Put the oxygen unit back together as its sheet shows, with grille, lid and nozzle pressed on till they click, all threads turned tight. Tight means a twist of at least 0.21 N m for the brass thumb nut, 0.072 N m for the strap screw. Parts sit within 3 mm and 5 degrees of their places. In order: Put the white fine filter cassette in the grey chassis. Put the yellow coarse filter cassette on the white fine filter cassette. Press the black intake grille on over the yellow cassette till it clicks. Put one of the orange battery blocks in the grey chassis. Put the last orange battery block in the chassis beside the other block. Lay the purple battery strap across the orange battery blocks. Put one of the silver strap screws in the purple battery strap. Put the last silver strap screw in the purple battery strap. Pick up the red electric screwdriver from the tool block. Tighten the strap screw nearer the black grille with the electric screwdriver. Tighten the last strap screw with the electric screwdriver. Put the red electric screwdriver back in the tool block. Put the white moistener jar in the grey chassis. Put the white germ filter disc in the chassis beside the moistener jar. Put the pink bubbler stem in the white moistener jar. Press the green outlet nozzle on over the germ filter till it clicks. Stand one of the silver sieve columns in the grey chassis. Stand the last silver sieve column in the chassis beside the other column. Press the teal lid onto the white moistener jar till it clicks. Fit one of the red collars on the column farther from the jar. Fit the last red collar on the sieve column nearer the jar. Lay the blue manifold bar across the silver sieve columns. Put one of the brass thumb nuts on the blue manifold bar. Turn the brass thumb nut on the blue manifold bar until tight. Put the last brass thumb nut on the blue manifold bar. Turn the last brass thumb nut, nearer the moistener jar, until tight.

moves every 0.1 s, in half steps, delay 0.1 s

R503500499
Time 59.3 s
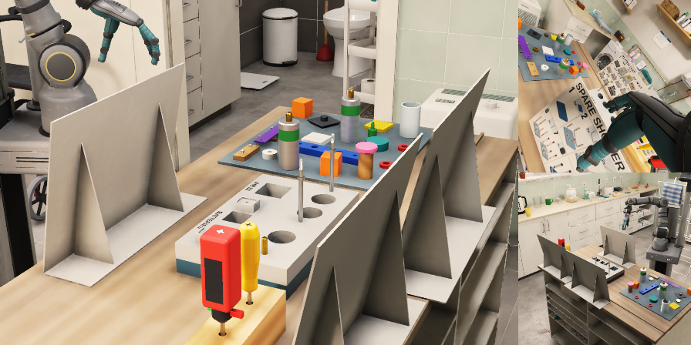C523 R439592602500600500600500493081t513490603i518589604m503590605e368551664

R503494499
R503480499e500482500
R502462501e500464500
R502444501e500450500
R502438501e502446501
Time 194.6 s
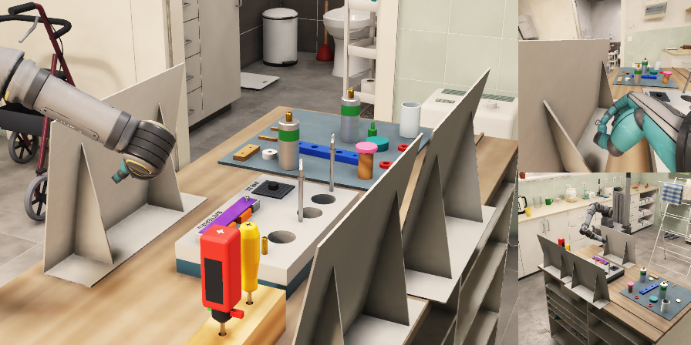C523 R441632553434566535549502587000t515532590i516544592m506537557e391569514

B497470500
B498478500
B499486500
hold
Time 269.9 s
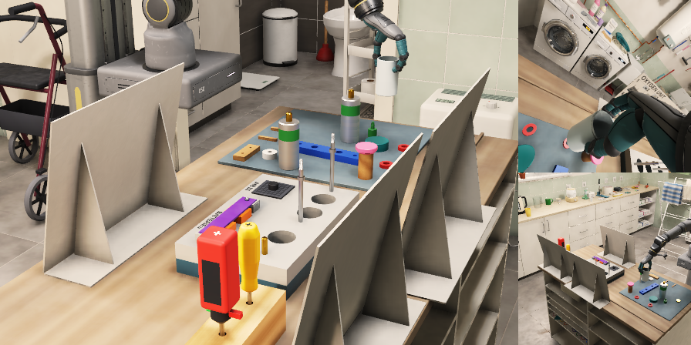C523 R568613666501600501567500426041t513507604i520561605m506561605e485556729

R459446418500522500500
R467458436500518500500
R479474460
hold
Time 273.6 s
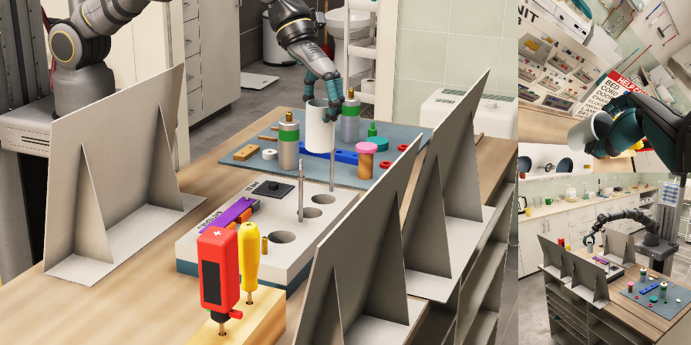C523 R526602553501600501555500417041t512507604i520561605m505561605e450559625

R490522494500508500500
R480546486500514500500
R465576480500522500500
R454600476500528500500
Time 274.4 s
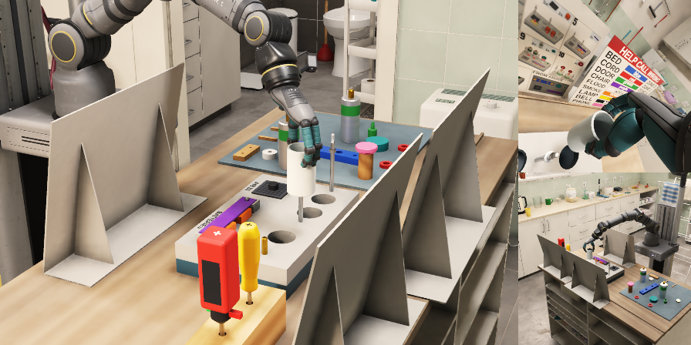C523 R517622549501600501539500408041t511507604i521561605m505561605e451558627

R464570499t502513499
R478550500499504502500
R491534501
R496522499
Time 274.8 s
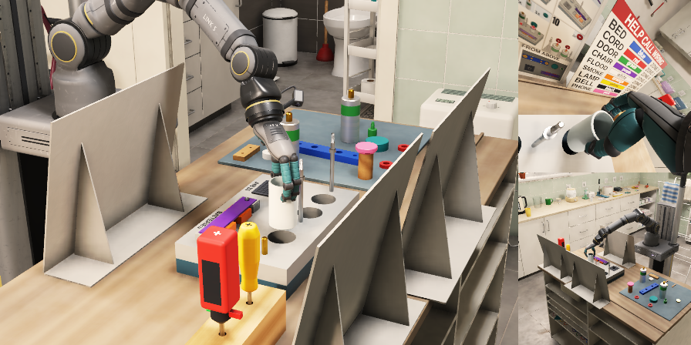C523 R510635548501600500534500406041t512507604i521561605m505561605e452559628

R498512499
hold
hold
hold
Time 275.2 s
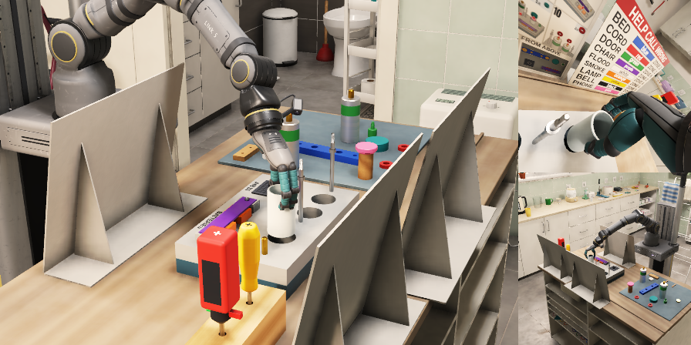C523 R510638548500600500533500406041t513507604i521561605m505560605e453561628

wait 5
R500504500501502498500
R500510500500502496500
R500514500
R500512500
R501510498
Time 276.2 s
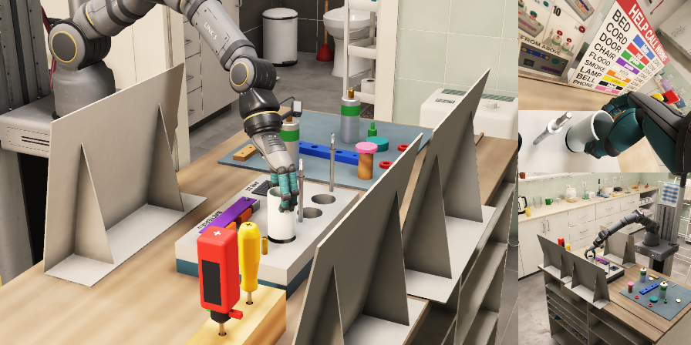C523 R510640548502600500533500405041t513507604i521561605m505560605e453561628

R500510500
hold
R498504499
hold
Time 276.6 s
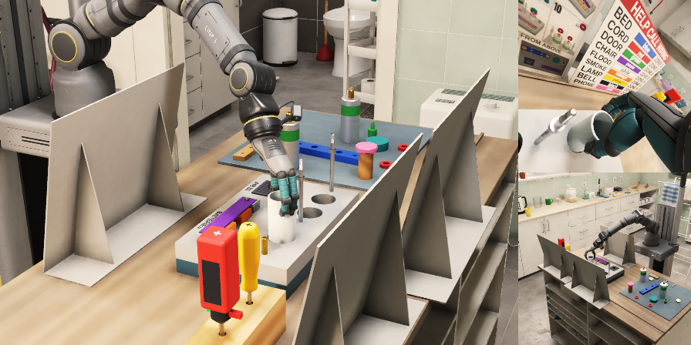C523 R510641548502600500533499405041t513507604i521561605m505560605e453562627

hold
Rt500513499i499493498
hold
R500506500
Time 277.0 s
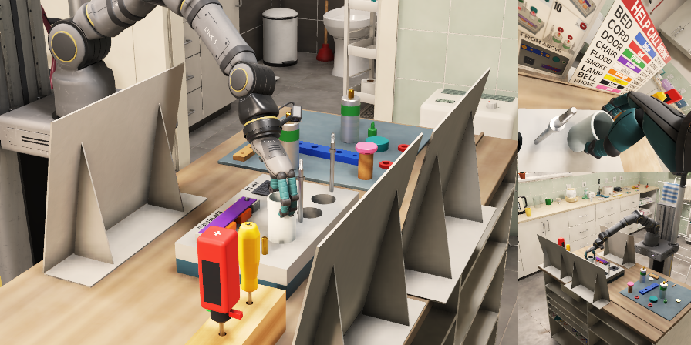C523 R510642548502600500533499405041t512507604i520561605m505560605e453562627

R500518500
R500528500
R500534500
R500530500
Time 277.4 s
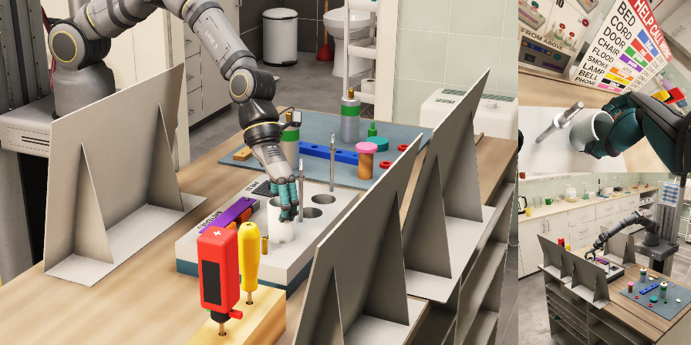C523 R510645548502600500533499405041t512507604i520561605m505560605e454563627

hold
hold
hold
hold
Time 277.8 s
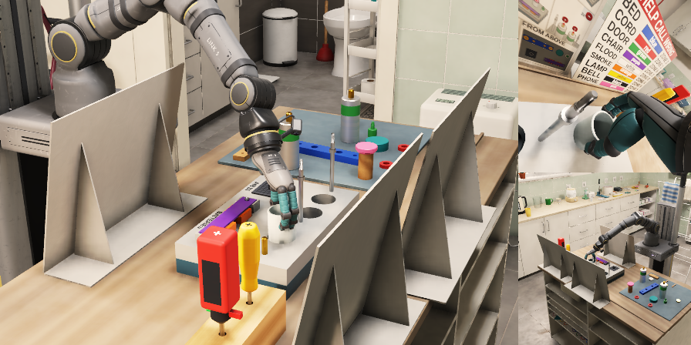C523 R510648548502600500533499405041t512507604i520561605m505560605e455565627

Rt500510500i499495500m500495499
Rt500503500i500498500m500498500
Rt500499500i500501500m500501500
Rt500499500m500501500
Rt500499500i500502500m500502500
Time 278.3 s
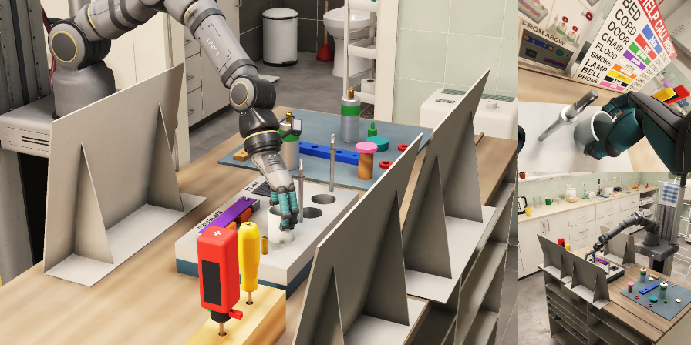C523 R510648548502600500533499405044t512505604i520562605m505561605e455565627

Rt500498500i500503500m500503500
Rt500495500i500507500m500507500
Rt500497500i500508500m500509500
Rt501500500i500507500
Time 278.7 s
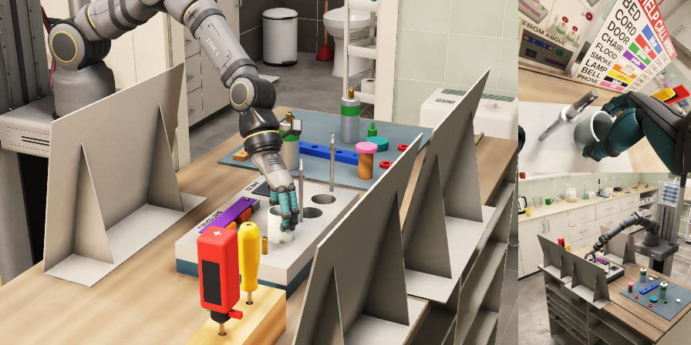C523 R510648548502600500533499405052t512502605i520567605m505566605e455565627

Rt501504500
R498496499t501505500
R498476499
R497454503500502500500t500503500i500497500m500497500
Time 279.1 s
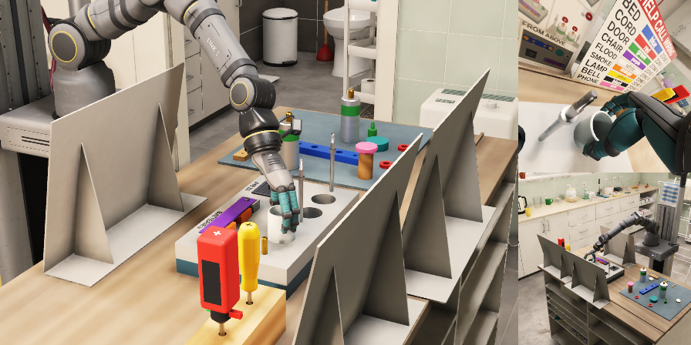C523 R510648548502600500533499405054t513505604i520572605m505572605e455565627

R487440527500510500500i499499500m500499500
R474442556500522500500t500507500i499496500m500496499
R463462591501532503500t500501500i500499500m500499500
R455484611501538503500t500507500i500496500m500496500
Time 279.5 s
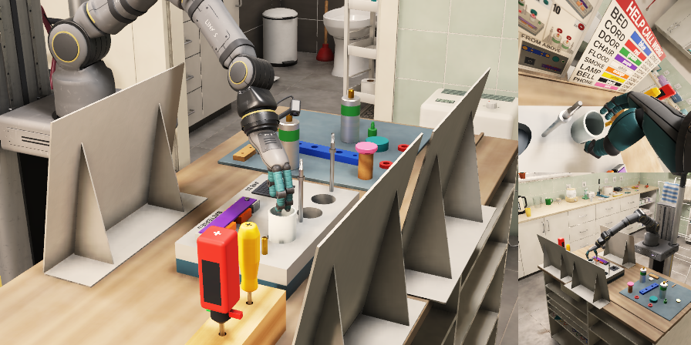C523 R508639553502600500526499403047t513510605i520569605m505569605e454559632

R454502626501540503500t499500500i500499500m501500500
R454512630500540500500
R460518632500536500500t500498500i500501500m500501500
R464522634499534502500
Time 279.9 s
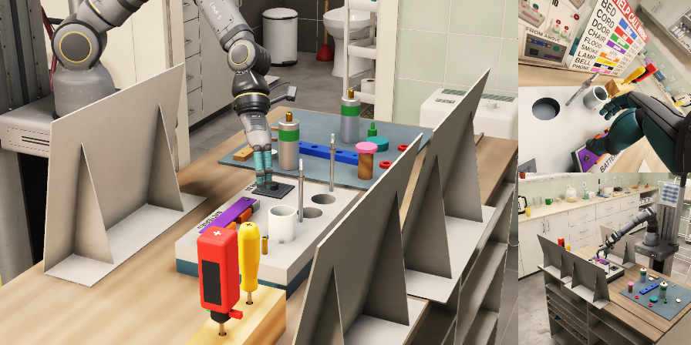C523 R501639573502600500505500400045t512511605i520568605m506568605e454553650

R469522636501530503500
R474524636501528503500
R479524638501526503500
R484526637499524502500
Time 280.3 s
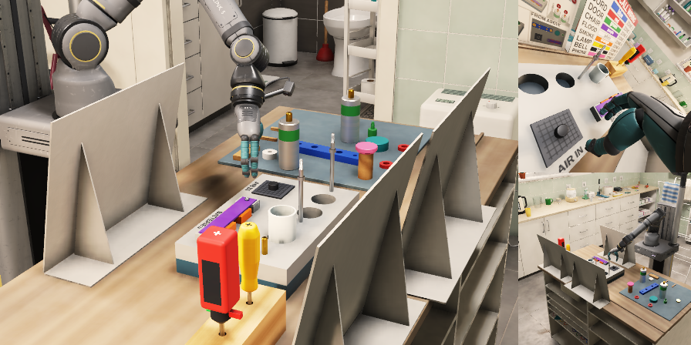C523 R496643595502600500488500401046t513510605i520568605m505568605e451553668

R487526639499520502500
R492524638500516500500
R496524638502514501500
R501524637502510501500
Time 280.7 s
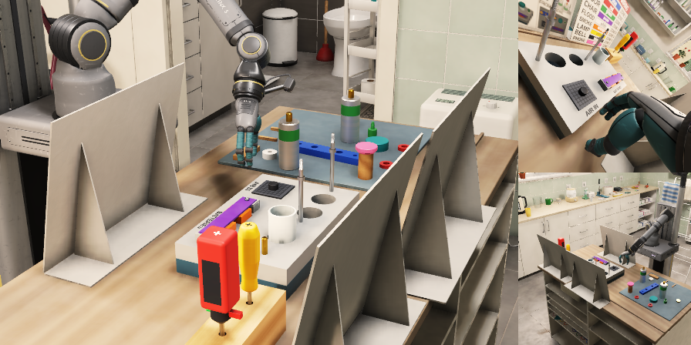C523 R494647618502600499477500403046t513510605i520568605m505568605e446555682

R507524638501508503500
R511524637
R516526637502502501500
R519526634502498501500
